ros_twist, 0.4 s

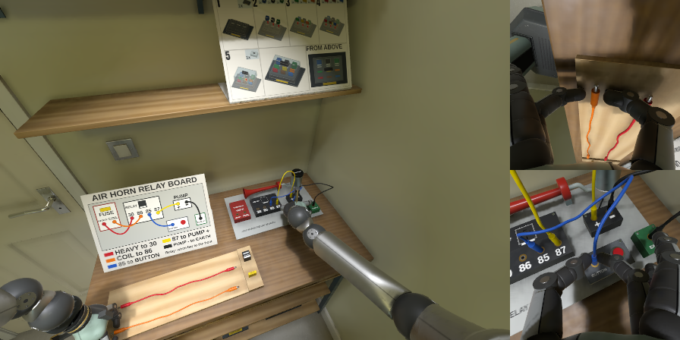R 697 -286 77, 72 -22 -66, -25 -97 5, 4, tips 0 -13 144, 23 78 145, 0 9 146, -23 78 145. L 375 364 11, -1 -22 -98, 99 16 -5, 20, tips 0 19 128, 23 -95 135, 0 -19 131, -23 -103 129. Base. Camera 138 -14 792, 75 -14 -64, -18 -98 0

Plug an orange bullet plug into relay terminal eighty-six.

right_twist: {linear: {x: -0.001, y: 0.000, z: -0.020}, angular: {x: 0.00, y: 0.00, z: 0.00}}
right_gripper: {position: 0.000}
right_thumb: {thumb_x: 0.000, thumb_y: 0.000, thumb_z: 0.000}
right_index: {index_x: 0.000, index_y: 0.000, index_z: 0.000}
right_middle: {middle_x: 0.000, middle_y: 0.000, middle_z: 0.000}
right_ring: {ring_x: 0.000, ring_y: 0.000, ring_z: 0.000}
left_twist: {linear: {x: 0.000, y: -0.001, z: -0.002}, angular: {x: 0.00, y: 0.00, z: 0.00}}
left_gripper: {position: 0.021}
left_thumb: {thumb_x: 0.000, thumb_y: 0.000, thumb_z: 0.000}
left_index: {index_x: 0.000, index_y: 0.000, index_z: 0.000}
left_middle: {middle_x: 0.000, middle_y: 0.000, middle_z: 0.000}
left_ring: {ring_x: 0.000, ring_y: 0.000, ring_z: 0.000}
cmd_vel: {linear: {x: 0.000, y: 0.000}, angular: {z: 0.000}}
